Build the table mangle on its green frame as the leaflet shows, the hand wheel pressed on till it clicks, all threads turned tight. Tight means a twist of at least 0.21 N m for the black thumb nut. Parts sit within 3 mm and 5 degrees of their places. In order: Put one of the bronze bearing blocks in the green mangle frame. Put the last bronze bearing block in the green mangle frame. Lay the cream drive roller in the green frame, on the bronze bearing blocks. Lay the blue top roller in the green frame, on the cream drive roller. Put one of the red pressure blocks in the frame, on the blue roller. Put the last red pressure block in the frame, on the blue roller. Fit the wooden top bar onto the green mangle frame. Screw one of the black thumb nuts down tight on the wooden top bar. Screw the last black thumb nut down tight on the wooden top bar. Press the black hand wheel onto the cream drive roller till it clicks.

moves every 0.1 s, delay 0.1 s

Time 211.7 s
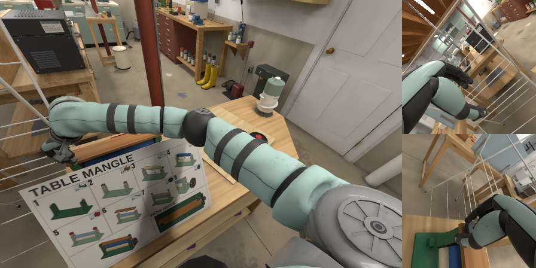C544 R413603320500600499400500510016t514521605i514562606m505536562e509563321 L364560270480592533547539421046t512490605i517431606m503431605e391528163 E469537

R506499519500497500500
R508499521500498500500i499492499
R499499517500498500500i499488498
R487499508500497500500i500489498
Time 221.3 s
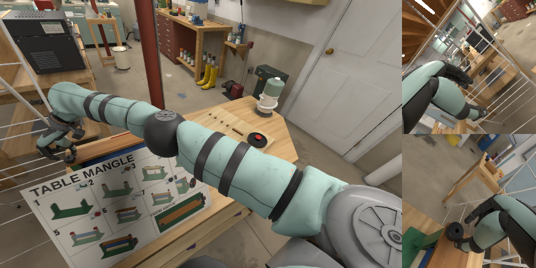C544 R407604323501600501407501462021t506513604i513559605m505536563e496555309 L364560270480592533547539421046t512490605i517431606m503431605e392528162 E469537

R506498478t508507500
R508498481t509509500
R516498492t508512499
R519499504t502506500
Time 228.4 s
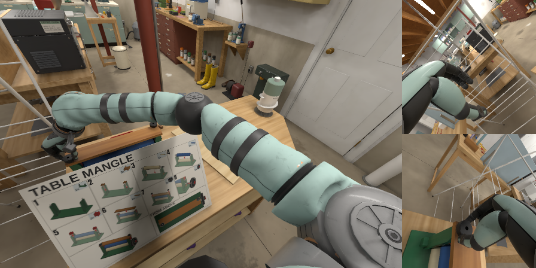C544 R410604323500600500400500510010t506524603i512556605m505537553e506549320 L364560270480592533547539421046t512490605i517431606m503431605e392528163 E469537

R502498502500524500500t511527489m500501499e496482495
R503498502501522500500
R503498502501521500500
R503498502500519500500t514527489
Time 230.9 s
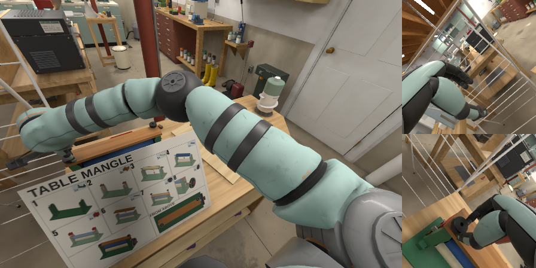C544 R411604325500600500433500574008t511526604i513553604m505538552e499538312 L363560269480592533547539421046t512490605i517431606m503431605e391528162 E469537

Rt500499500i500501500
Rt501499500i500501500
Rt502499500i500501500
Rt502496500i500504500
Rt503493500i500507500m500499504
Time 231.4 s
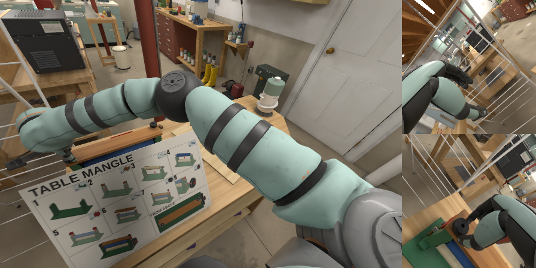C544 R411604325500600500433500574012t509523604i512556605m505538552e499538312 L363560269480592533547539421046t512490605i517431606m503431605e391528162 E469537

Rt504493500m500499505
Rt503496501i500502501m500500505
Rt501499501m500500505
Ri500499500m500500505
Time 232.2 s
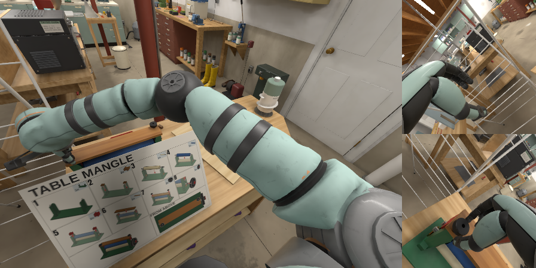C544 R411604325500600500432500573020t513517605i513561605m505537562e499538312 L364560269480592533547539421046t512490605i517431606m503431605e392528162 E469537

R499498496500491500500
R499498496500487500500
R500498498500484500500
R501498499500483500500
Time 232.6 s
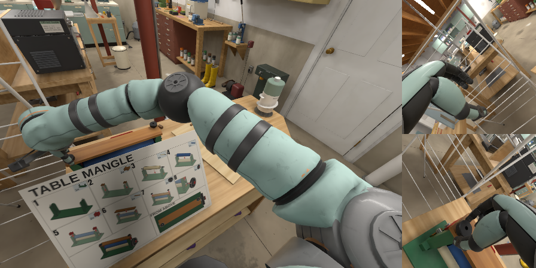C544 R410604323500600500420500560020t513517605i513561605m505537562e501539314 L364560269480592533547539421046t512490605i517431606m503431605e392528163 E469537

R501498499500483500500
R501498498499483500500
R501498498499482501500
R501499498500482501500
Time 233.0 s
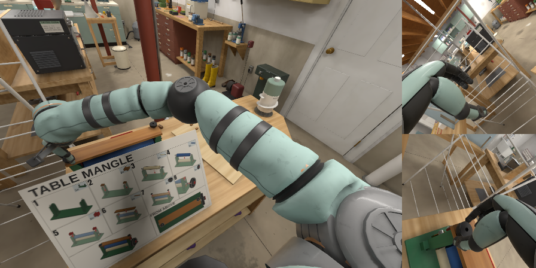C544 R409604323500600500407500536020t513517605i513561605m505537562e504543318 L364560269480592533547539421046t512490605i517431606m503431605e392528162 E469537

R501498499500483500500
R501498499500486500500
R501499499500489500500
R501499499500493500500
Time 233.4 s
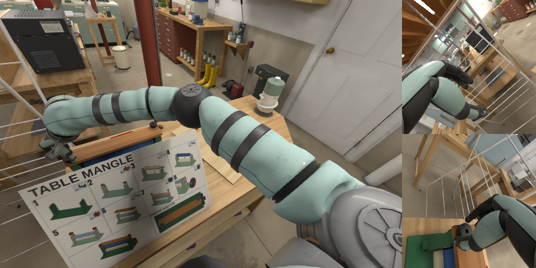C544 R409604322500600500401500515020t513517605i513561605m505537562e505548319 L364560269480592533547539421046t512490605i517431606m503431605e391528162 E469537

hold
R502498499
hold
Rt500502500i500499500
R503498501t500505500i500496500
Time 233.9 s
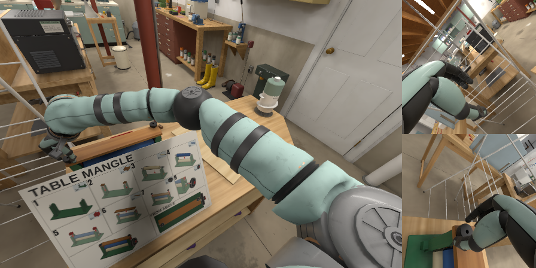C544 R409604322500600500401500513020t513517605i513561605m505537562e505548319 L364560269480592533547539421046t512490605i517431606m503431605e391528162 E469537

R505498503t500505500
R505498503t499500500i500496500
Rt499498500i500496500
Rt500504499i501497499
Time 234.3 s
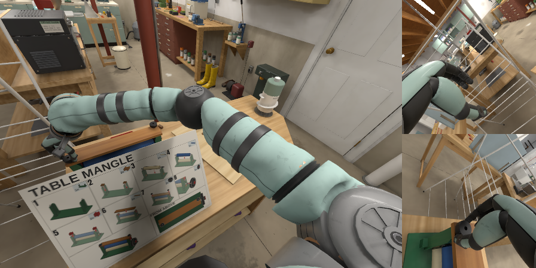C544 R410604323500600500401500513016t513519605i513558605m506537562e506548320 L364560269480592533547539421046t512490605i517431606m503431605e392528162 E469537

Rt501516496i502486496m500500498
Rt503527491i504477491m500500497
Rt503528489i504474489
Ri504473489m500500497
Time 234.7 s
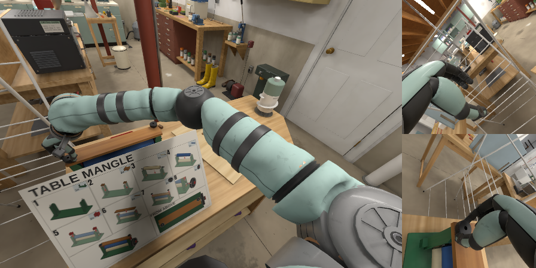C544 R410604324500600500401500514011t513523604i514557605m506537559e506548320 L364560269480592533547539421046t512490605i517431606m503431605e391528162 E469537

Rm500500497
hold
Rm500500497
hold
hold
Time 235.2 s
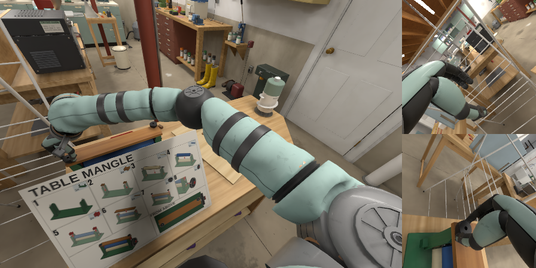C544 R410604323500600500401500513011t513523604i512556605m506537555e506548320 L364560269480592533547539421046t512490605i517431606m503431605e392528162 E469537

R502498500500508500500m500500498
R502498500500516500500e494485495
R502498499500519500500
R502498500500521500500
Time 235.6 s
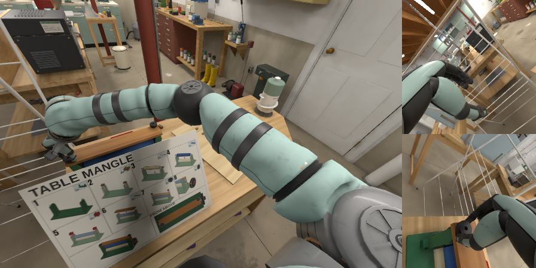C544 R410604323500600499405500532011t509523604i512556605m506537554e505543319 L364560269480592533547539421046t512490605i517431606m503431605e392528163 E469537

R502498501500521500500
R502498501501520500500
R503498501501518500500t511527489i505475489m500501499
R504498502500515500500
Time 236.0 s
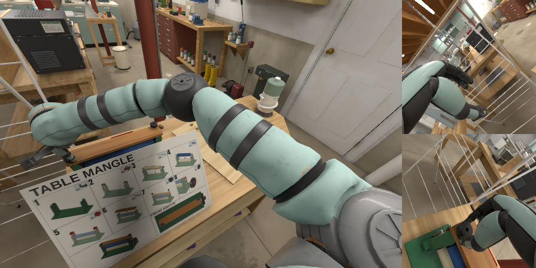C544 R410604323500600500418500557010t504523603i513555605m506537553e502539315 L364560270480592533547539421046t512490605i517431606m503431605e392528163 E469537

R504498502500509500500t515527489
hold
Rt517528489i504476490
hold
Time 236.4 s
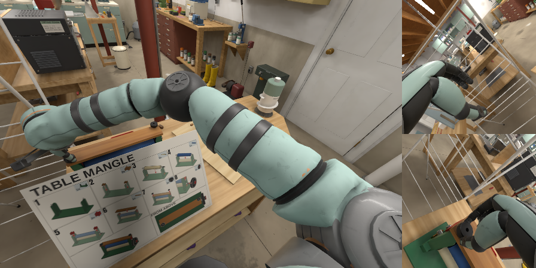C544 R410604323500600500422500563011t504523603i514555605m506538553e501538314 L364560270480592533547539421046t512490605i517431606m503431605e392528163 E469537

Rt513522493i502482493
Rt503507499i499492498
R503497500t498499500i498500500
Rt498498500i498501500
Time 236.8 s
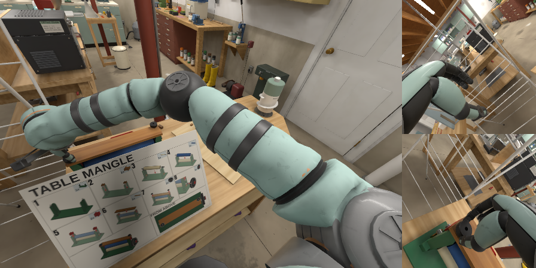C544 R410604323500600500422500563012t504522603i516556605m506538553e501538314 L364560270480592533547539421046t512490605i517431606m503431605e392528163 E469537

R503497501t499498500i498501500
R503496500t500498500i499501500
R503494499t502493500i499505500m500500502
R503485499t505488501i499513500m500499505
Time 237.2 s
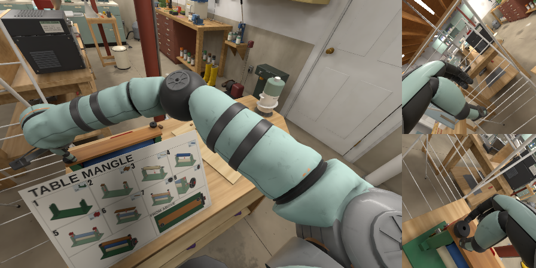C544 R410602324500600500423500564019t504518603i514561605m506538553e500538314 L364560269480592533547539421046t512490605i517431606m503431605e391528162 E469537

R505475500t507490501i499513500
R517473505t506494501i499507500m500500505
R532478511t504498500i500501500m500500505
R542484515t503499500i500498500
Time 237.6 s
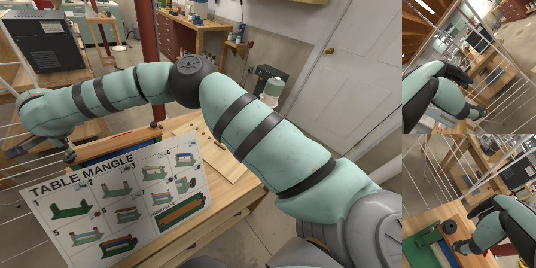C544 R417593326500600500423500564031t511510604i513570605m506537559e508530319 L364560270480592533547539421046t512490605i517431606m503431605e392528163 E469537

R546490517m500500503e537484520
R547493518e540486518
R547493517e541489515
R547493517
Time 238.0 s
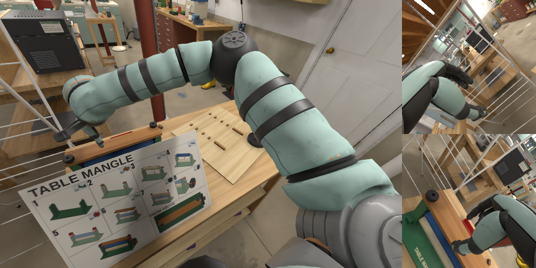C544 R437589334499600500423499563031t513509604i513569605m506537562e526523327 L363560269480592533547539421046t512490605i517431606m503431605e391528162 E469537

R548494517
R548494517
R547493517
R547493517
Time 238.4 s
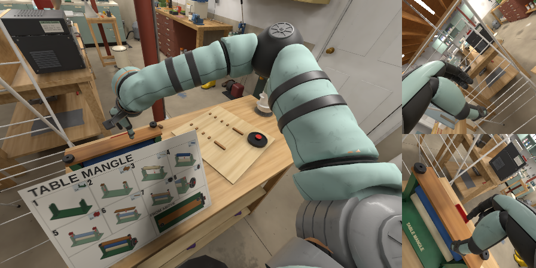C544 R457587341499600500423499564031t513509604i513569605m506537562e547521331 L363560269480592533547539421046t512490605i517431606m503431605e391528162 E469537

R545494516
R538495514
R528496510
R516497505
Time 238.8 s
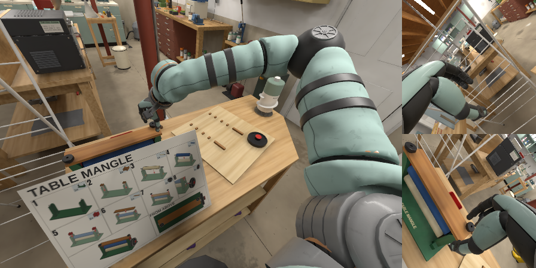C544 R473585348500600500423500564031t513509604i513569605m506537562e563521330 L363560269480592533547539421046t512490605i517431606m503431605e391528162 E469537

hold
hold
hold
hold
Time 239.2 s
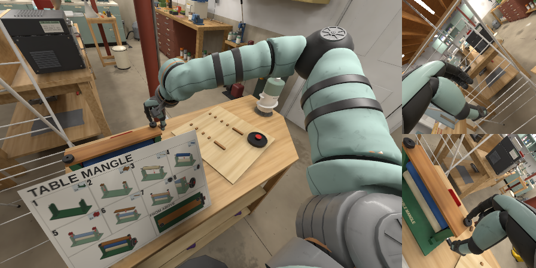C544 R474585348500600500423500564031t513509604i513569605m506537562e564521330 L363560269480592533547539421046t512490605i517431606m503431605e391528162 E469537

hold
Ri500501500m500500501
Rt500495501i501506501m499500510
Rt500488501i503513501m498512530
Rt500483499i504517499m498531539
Rt500485498i504514498m499549532
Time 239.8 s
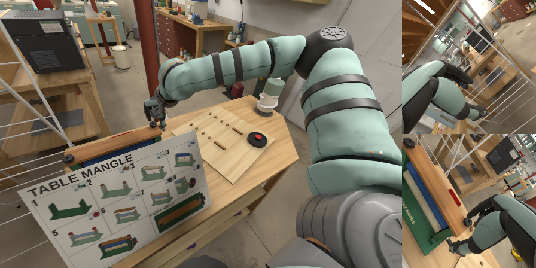C544 R474585348500600500423500564045t512502605i514579607m504540582e564521330 L363560269480592533547539421046t512490605i517431606m503431605e391528162 E469537

Rm500538515
Rm500524502
Rm500511499
hold
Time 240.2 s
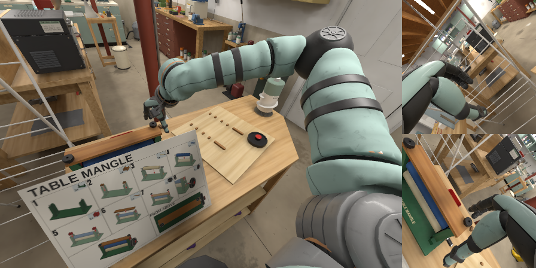C544 R474585348500600500423500564081t512490603i517587605m504586605e564521330 L363560269480592533547539421046t512490605i517431606m503431605e391528162 E469537

hold
R501499500
R501500502m500501500
R500501506498500501500
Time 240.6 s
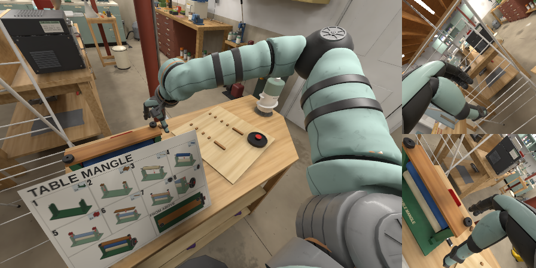C544 R474585348500600500423500564081t512490603i517588605m503589605e564521330 L363560269480592533547539421046t512490605i517431606m503431605e391528162 E469537

R500503510497500502500e503515505
R502505515497500503500e507524507
R505507520496500503500e509530507 Le499499502
R509509526495501504500e512534506
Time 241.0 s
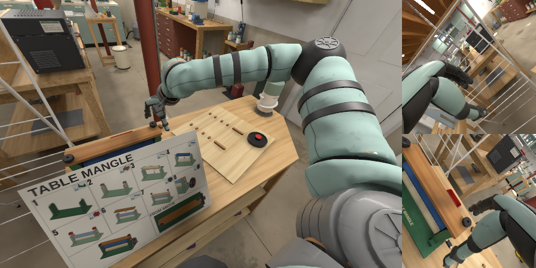C544 R474587354497600494423501563081t512489603i517588605m503590605e567530333 L363560269480592533547539421046t512490605i517431606m503431605e391528162 E469537

R516512532494502505500e515536504
R525516537494504506500e518542502
R535519542495505506500e523543498
R547523545496507505500e525541494
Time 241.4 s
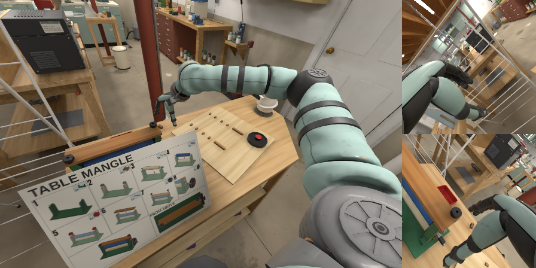C544 R482593368489598486425501566081t512489603i517588605m503590605e575548333 L363560269480592533547539421046t512490605i517431606m503431605e391528162 E469537

R560527545496509505500e529539489
R573530543497510504500e531537485
R584532538498511503500e532534481
R592532532499511502500e532529478
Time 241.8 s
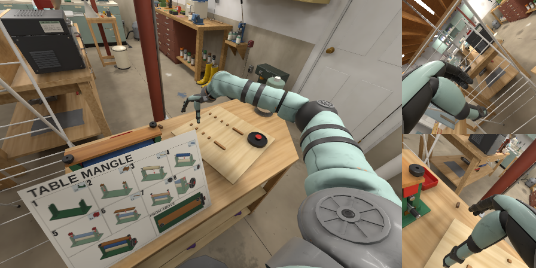C544 R510606388480596482435501576081t512489603i517588605m503590605e589563326 L363560269480592533547539421046t512490605i517431606m503431605e391528162 E469537

R596530524500511500500e530524477
R598527515500511499500e529518476
R594522507501511498500e527512476
R587516501502510497500e524508477
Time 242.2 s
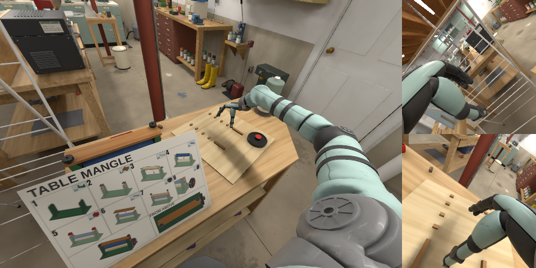C544 R552619397477596485448501586081t512489603i517588605m503590605e602571315 L363560269480592533547539421046t512490605i517431606m503431605e391528162 E469537

R578511497502509496500e520505480
R565507494502507496500e516502483
R550504493502505497500e512501487
R534502494501503498500
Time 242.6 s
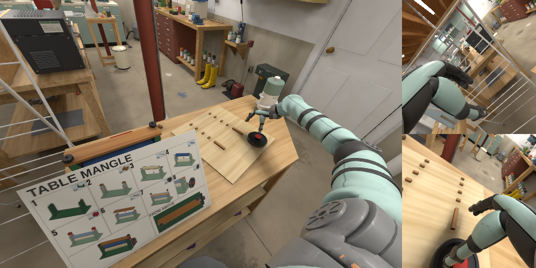C544 R584624397479597491459500591081t512489603i517588605m503590605e610573307 L363560270480592533547539421046t512490605i517431606m503431605e390528162 E469537

R518500496500502499500
R506499498500501499500
hold
hold
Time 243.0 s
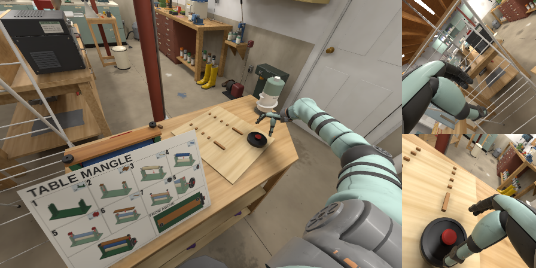C544 R592625396480598492462500592081t512489603i517588605m503590605e611573306 L363560270480592533547539421046t512490605i517431606m503431605e390528163 E469537

hold
hold
R499498499
R498498498
hold
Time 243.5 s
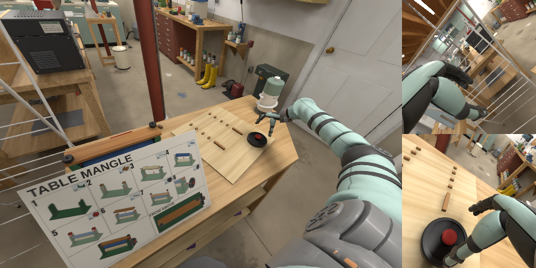C544 R591625395481598492462500592081t512489603i517588605m503590605e611572306 L363560270480592533547539421046t512490605i517431606m503431605e391528162 E469537

hold
R500499499i500499500m500499500
R499502499t500506501i500494500m500493500
R499506499t500511501i500489500m500488500
R499509499t500513501i500490500m500488500
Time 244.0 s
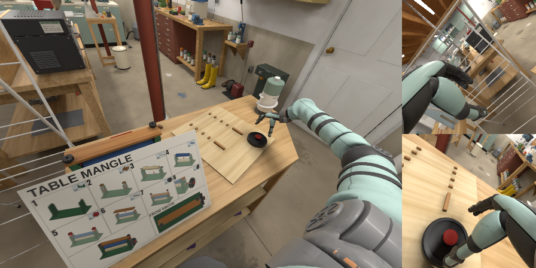C544 R591626395481598492462500592079t513492604i517583606m504586605e611574306 L363560270480592533547539421046t512490605i517431606m503431605e391528162 E469537

R499510499t500513500i500490499m500488500
R498510499t500510500i500495500m500493500
R498510498t500505500i500495500m500495500
R499508498i500498500m500499500
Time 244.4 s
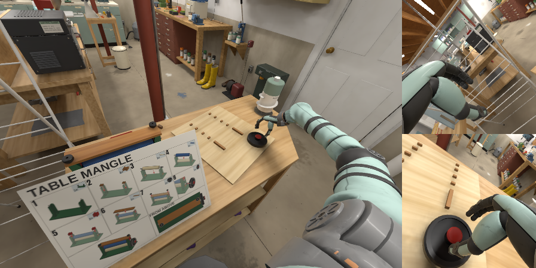C544 R590631395481598492462500592053t513507604i517572605m504573605e609577306 L363560270480592533547539421046t512490605i517431606m503431605e391528162 E469537

R500507499t500509500i500494500m500497500
R499506499t500502500i500498500m500498500
R499505499t501508500i500494500m500496500
R500505499t500497500i500501500m500499500
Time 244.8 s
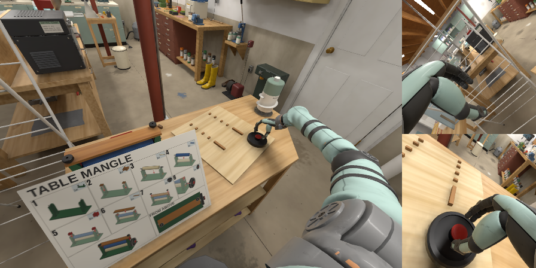C544 R590635395481598492462500592045t513512605i517568605m504570605e608579307 L363560270480592533547539421046t512490605i517431606m503431605e391528162 E469537

R500504499
R500504498t500496500
R500504498
R500504499
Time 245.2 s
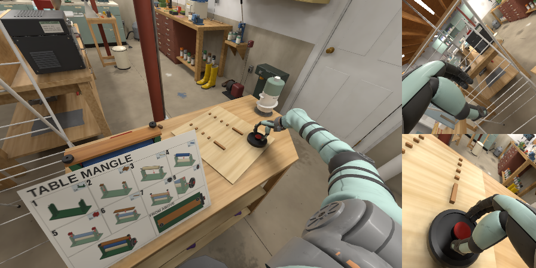C544 R590638395481598492462500592047t513510605i517568605m504569605e607580307 L363560270480592533547539421046t512490605i517431606m503431605e391528162 E469537

R499503499
R499501499
R500499499
hold
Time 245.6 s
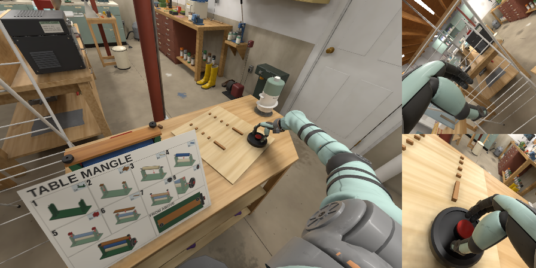C544 R590640395481598492462500592047t513510605i517569605m504569605e607581307 L363560270480592533547539421046t512490605i517431606m503431605e391528162 E469537

hold
Rt500505500i500495500m500495500 L500502507499496496500t500494500i500505500m500505500
L500506516498492492500
Rt500505500i500495500m500495500 L500510526497488488500t500494500i500505500m500505500
Rt500505500i500495500m500495500 L502512534497484486500t500495500i500506500m500505500
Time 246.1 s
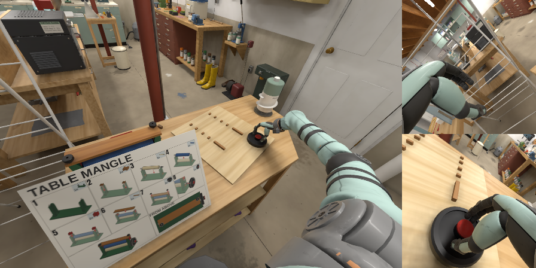C544 R590640395481598492462500592038t513514605i517564605m504565605e607581307 L363563277487595529560530426037t512485605i517436606m503436605e387525172 E469537

Rt500504500i500495500m500495500 L505515540497481485500t500496500i500506500m500505500
Rt500504500i500495500m500495500 L509518544497478485500t500495500i500507500m500505500
Rt500504500i500495500m500495500 L514519545498476487500t500495500i500507500m500505500
Rt500505500i500495500m500495500 L519519544499475490500t500495500i500507500m500505500
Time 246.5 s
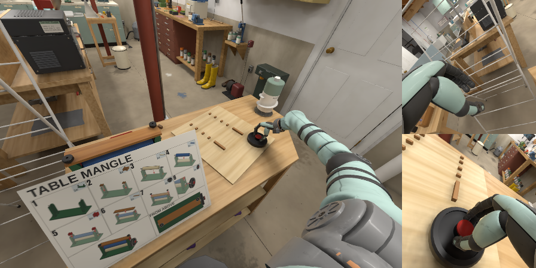C544 R590640395481598492462500592029t513517605i517559605m504560605e607581307 L366570293500597522582513445026t512481605i517442606m503441605e382522199 E469537

Rt499500500i501500500m500495500 L523519542500475492500t500495500i500507500m500505500e508497568
R500496498t501515496i500491497m500496498 L526519540501475494500t500495499i500507499m500505500
R500485498t503529490i500482494m500492497 L530519537503475496500t500494499i500507499m500505500
R498472498499501501500t505540481i499476490m500488494 L534520533504476497500t500495500i500506500m500505500
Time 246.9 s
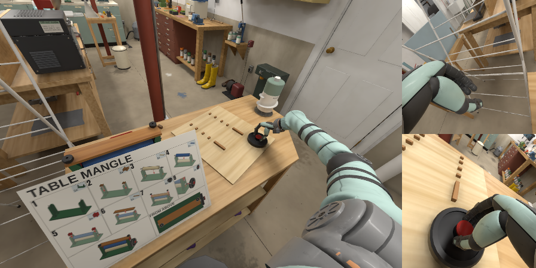C544 R590639395481598492462500592026t513519605i518557605m504558605e608580306 L377579312503597523598502480013t513475605i517451605m503447605e387522227 E469537

R488467496495503503500t504537482 L537520529505476499500i500505500m500505500
R477468495491505506500t504537482i498476490m501485494 L540520526506476500500t500496500i500505500m500505500
R466479495486507509500t504536483 L542519523507477501500t500495500m500505500
R457490494483509511500 L544519519507478502500t500495500m500505500
